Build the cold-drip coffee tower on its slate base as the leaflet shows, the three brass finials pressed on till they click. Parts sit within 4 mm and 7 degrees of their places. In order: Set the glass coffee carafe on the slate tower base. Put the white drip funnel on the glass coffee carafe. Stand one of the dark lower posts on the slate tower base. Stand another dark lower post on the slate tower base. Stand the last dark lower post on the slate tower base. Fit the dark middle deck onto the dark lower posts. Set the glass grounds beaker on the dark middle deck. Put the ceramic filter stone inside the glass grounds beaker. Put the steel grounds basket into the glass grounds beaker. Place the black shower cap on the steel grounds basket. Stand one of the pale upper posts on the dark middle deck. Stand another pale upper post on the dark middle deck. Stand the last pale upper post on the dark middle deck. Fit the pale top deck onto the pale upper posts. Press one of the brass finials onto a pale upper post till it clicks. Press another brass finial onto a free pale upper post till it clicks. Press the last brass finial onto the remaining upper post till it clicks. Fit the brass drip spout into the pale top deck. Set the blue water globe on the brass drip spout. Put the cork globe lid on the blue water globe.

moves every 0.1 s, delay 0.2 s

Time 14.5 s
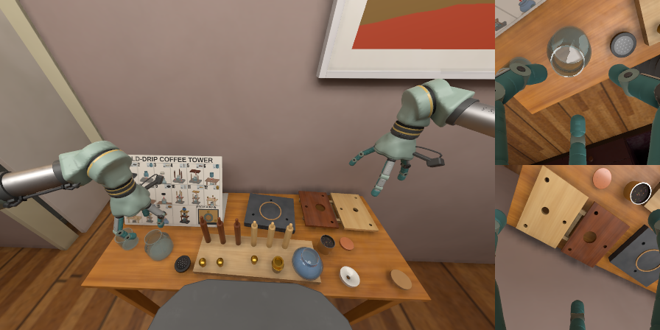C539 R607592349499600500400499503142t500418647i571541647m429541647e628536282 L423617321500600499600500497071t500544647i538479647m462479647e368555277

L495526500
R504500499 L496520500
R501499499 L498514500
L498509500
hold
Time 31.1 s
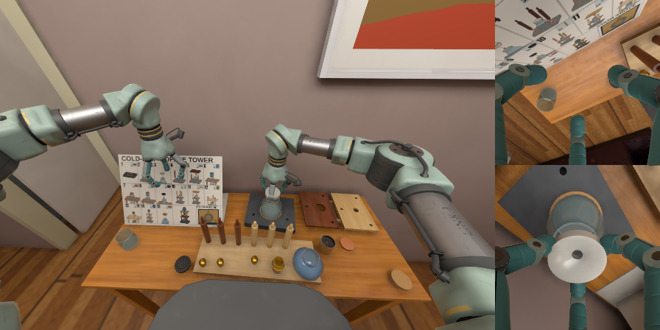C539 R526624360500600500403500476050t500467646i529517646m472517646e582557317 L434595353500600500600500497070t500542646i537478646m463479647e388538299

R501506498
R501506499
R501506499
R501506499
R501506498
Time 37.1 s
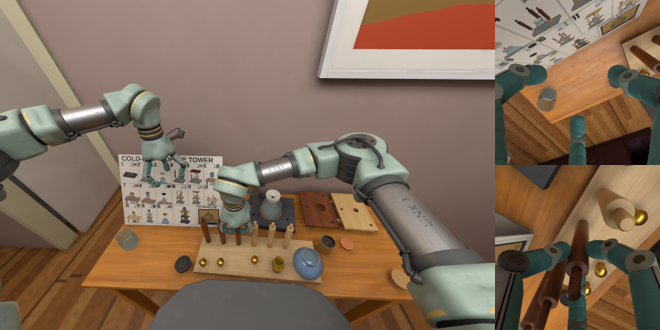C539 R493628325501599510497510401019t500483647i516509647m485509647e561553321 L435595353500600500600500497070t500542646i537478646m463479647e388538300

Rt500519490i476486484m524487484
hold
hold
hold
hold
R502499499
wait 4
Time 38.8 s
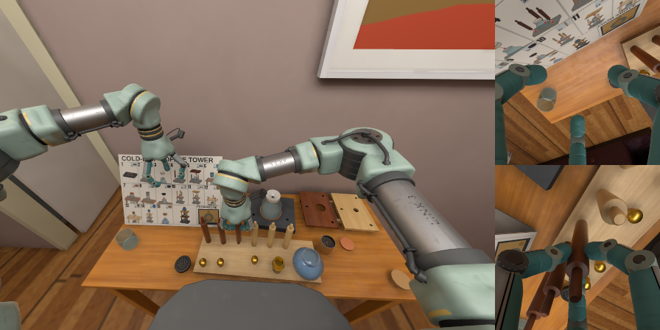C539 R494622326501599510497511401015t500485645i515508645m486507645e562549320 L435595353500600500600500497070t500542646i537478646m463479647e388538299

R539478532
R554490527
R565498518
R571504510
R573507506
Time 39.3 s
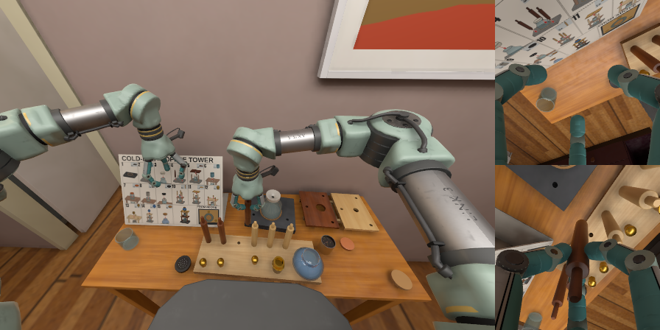C539 R507610337501599510497510401015t500485645i515508645m486507645e578540317 L435595353500600500600500497070t500542646i537478646m463479647e388538300

R570510508
R566513513
R555516520
R541519524
R526518523500499500500
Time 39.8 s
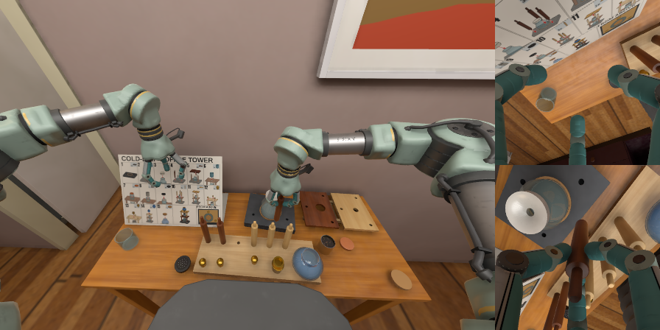C539 R532613341500599511497511401015t500485645i515508645m486507645e597541310 L434595353500600500600500497070t500542646i537478646m463479647e388538300

R514515518
R507509511
hold
R501501501
hold
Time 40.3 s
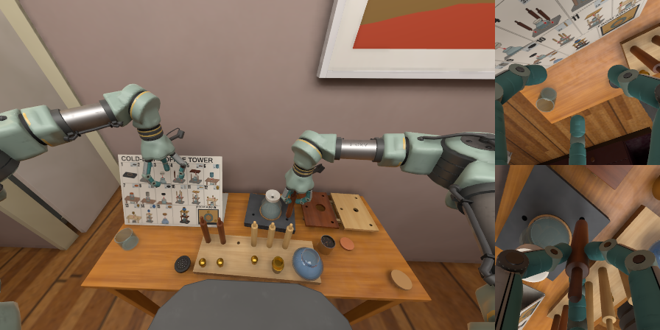C539 R543620350500599510498510401015t500485645i515508645m486507645e602546308 L434595353500600500600500497070t500542646i537478646m463479647e388538299

hold
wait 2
R500500499498500500500
R499502500497500500500
R499504500
R499506499
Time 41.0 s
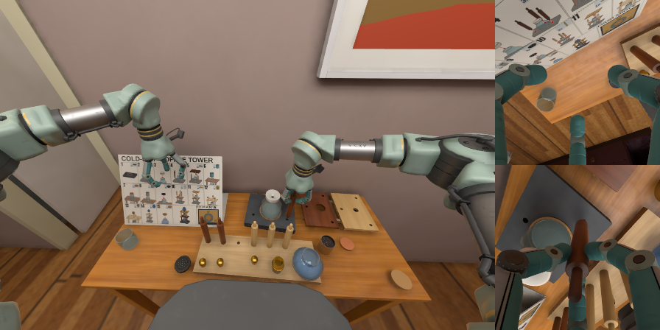C539 R543621350500599510498510401015t500485645i515508645m486507645e602547308 L434595353500600500600500497070t500542646i537478646m463479647e388538299

R501506499
R501506499
R501506499
R501507499
R500507498
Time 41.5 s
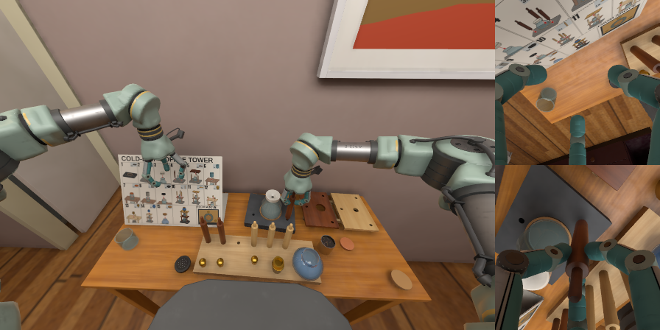C539 R543623350500600508498508400015t500485645i515508645m486507645e601549309 L434595353500600500600500497070t500542646i537478646m463479647e388538299

R500506499
R500506499
R501506499
R501507498
R501505498
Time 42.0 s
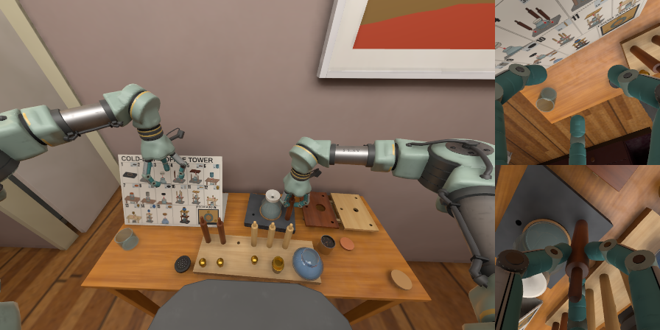C539 R543627351500600508498508400015t500485645i515508645m486507645e601551309 L434595353500600500600500497070t500542646i537478646m463479647e388538299

R501499499
hold
R501499499
hold
hold
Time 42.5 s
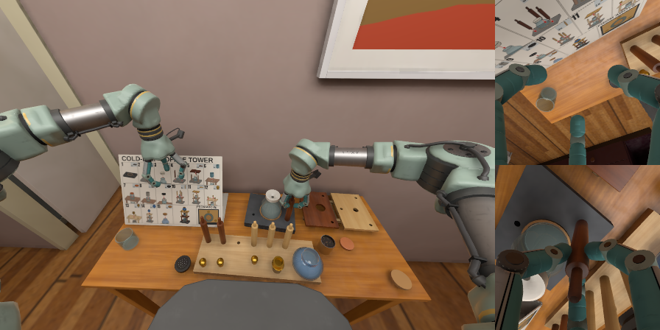C539 R543627351500600508498508400015t500485645i515508645m486507645e601551309 L434595353500600500600500497070t500542646i537478646m463479647e388538300

hold
Rt500517491i478487486m522488486
R501498499t500508497i489494495m511494495 L494498499
Rt500499500i500500501m500500501 L486498499
R501497499t500498500i501501500m499501500 L472499500
Rt500497499i502501499m498501499 L461499500
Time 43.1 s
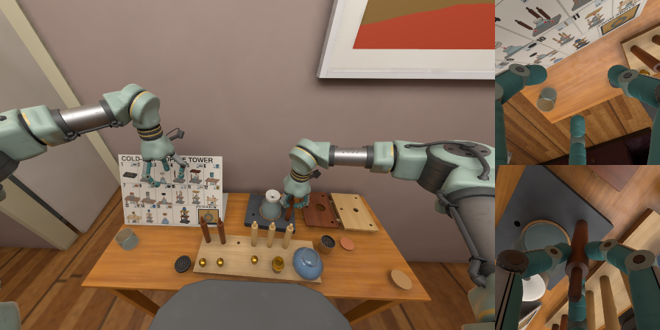C539 R543627351500600508498508400017t500484646i515509646m486508646e601551309 L433595353500600500600500497070t500542646i537478646m463479647e387538299

R500492499t500497499i503502499m497502499 L457499500
R500484499t500494500i506503500m494504500 L459498500
R500475499t500494501i505503501 L469498499
R501470498m496503501 L478498499
R501467498 L488499499
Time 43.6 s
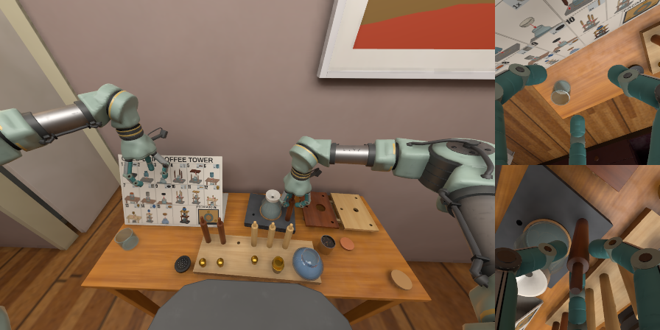C539 R543623351500600508498508400031t500477645i521512646m480511646e601549309 L417595354501600500600499497070t500542646i537478646m463479647e381539292

R500467498t500499501
R493466496
R484468493t500498500i501501500m498501500
R468472486500499499500
R453479480500498499500t500499500
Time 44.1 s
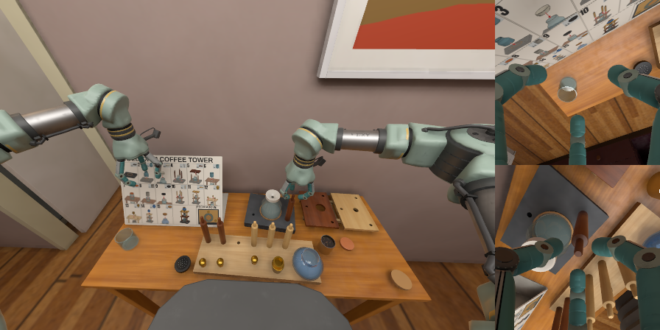C539 R542612350500600508498508400034t500475647i522512646m478513646e601542308 L414595354500600500600500497070t500542646i537478646m463479647e380539291

R441486475500496499500
R435492474501496500500
R434495473501496500500
R433497473501496500500
R434498473501496500500
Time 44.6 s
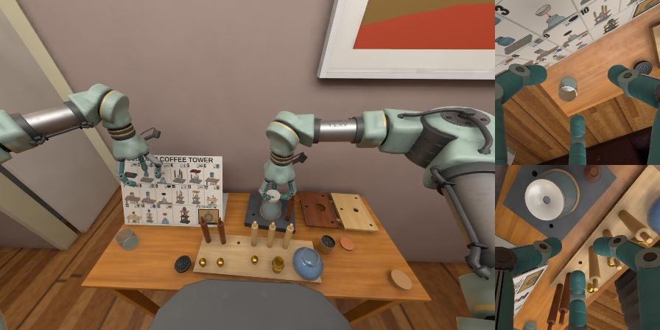C539 R519605341501600509502509400037t500473647i523513646m477514646e585536314 L414595354500600500600500497070t500542646i537478646m463479647e380539291

R434499474501496500500
R435501475501496500500
R437504477501496500500
R445508480
R456512483
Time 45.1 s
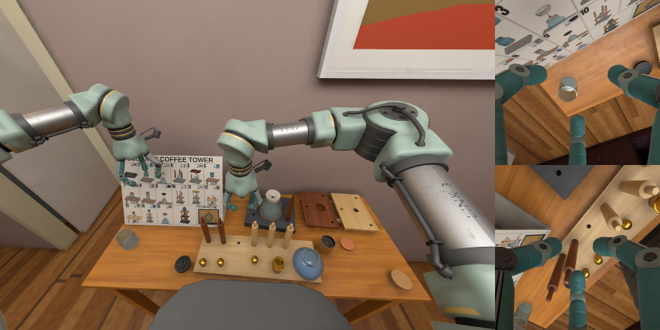C539 R495605332501600510508509401037t500473647i523513646m477514646e566536318 L414595354500600500600500497070t500542646i537478646m463479647e380539291

R470513487500499501500
R481512491
R491508495
hold
hold
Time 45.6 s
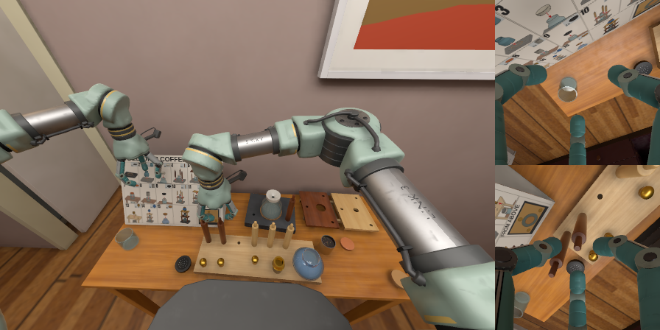C539 R480610326501600510510510401037t500473647i523513646m477514646e549540319 L415595354500600500600500497070t500542646i537478646m463479647e381539291

hold
R501506499501499500500
R501515500
R501526500
R501533500 L501498499
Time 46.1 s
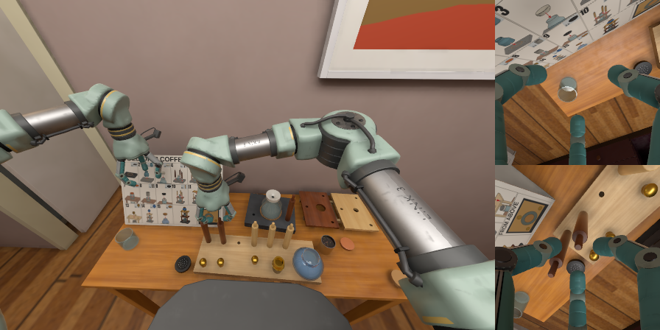C539 R479613326501599510511510401037t500473647i523513646m477514646e548542319 L414595354500600500600500497070t500542646i537478646m463479647e380539292

R501535499
R501532499
R501525498
R501517498t500504500i497498500m503498500
R501509498t500512500i490494500m510494500
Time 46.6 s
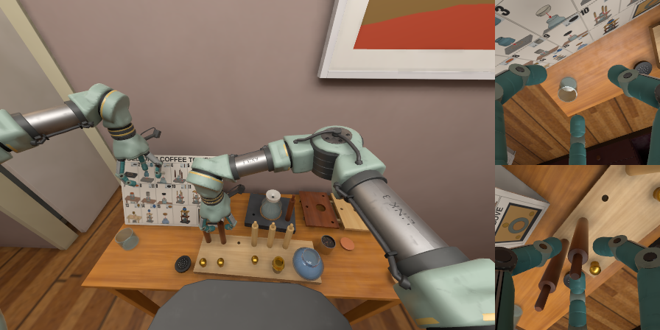C539 R479625326501599511511510401037t500473647i523513646m477514646e547549320 L414595354500600500600500497070t500542646i537478646m463479647e380539291

R501504499
Rt500502499i497498499m503498499
Rt500509496i488493494m511493494
Rt500517491i480488487m520488487
Rt500521489i475486483m525486483
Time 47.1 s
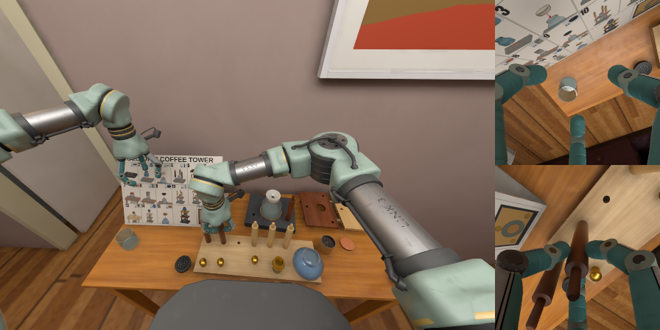C539 R479628326501599511511510401020t500482646i516509646m484509646e547552320 L414595354500600500600500497070t500542646i537478646m463479647e380539292

hold
hold
R501494499
R501487499t500518490
R504478502
R509471506
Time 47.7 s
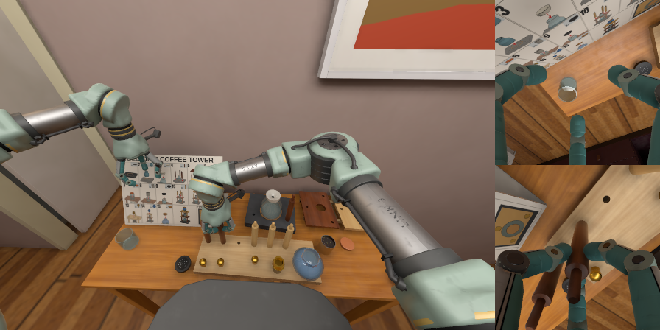C539 R479628326501599511511510401016t500485645i514508645m485508645e547552320 L414595354500600500600500497070t500542646i537478646m463479647e380539291

R518470517500502500500
R526473531500504500500
R533480545500506500500
R535486553500508500500
R536491557500509500500
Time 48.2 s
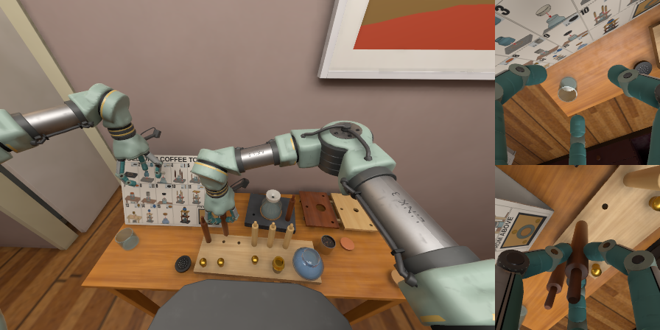C539 R483619331501599511509511401016t500485645i514508645m485508645e551546320 L414595354500600500600500497070t500542646i537478646m463479647e381539292

R535493558500509500500
R536495558500508500500
R537496557501508500500
R540499555501508500500
R545502551501508500500
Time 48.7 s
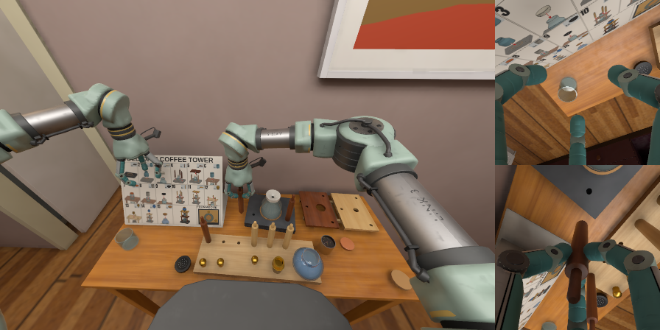C539 R496615354502600510498510400016t500485645i514508645m485508645e559544320 L414595354500600500600500497070t500542646i537478646m463479647e380539291

R550505542501507500500
R554508529501506500500
R552510516501504500500
R547510506
R537508500i476487484m525487484
